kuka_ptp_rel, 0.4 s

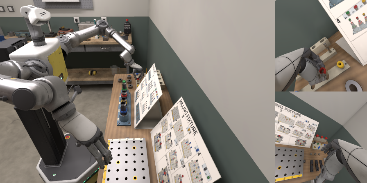R joints 46 133 -61 108 -81 44 -141, 413 -617 294, 0 0 -100, 81 -59 0, 104, tips 9 -10 133, 25 112 135, 7 113 135, -11 113 131. L joints 86 69 -102 99 -121 40 -114, 650 280 65, 0 0 -100, -100 5 0, 18, tips 16 -33 134, 25 -67 136, 7 -67 136, -11 -61 131. Torso joints 686. Base. Camera 524 -953 735, 8 83 -55, 100 -10 0

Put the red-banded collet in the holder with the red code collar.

R: PTP_REL {A1 0.01, A2 0.03, A3 0.13, A4 0.00, A5 0.03, A6 0.13, A7 0.01}
L: PTP_REL {A1 6.12, A2 -4.39, A3 2.48, A4 4.83, A5 1.50, A6 9.56, A7 6.83}
L: GRIP(2.8)
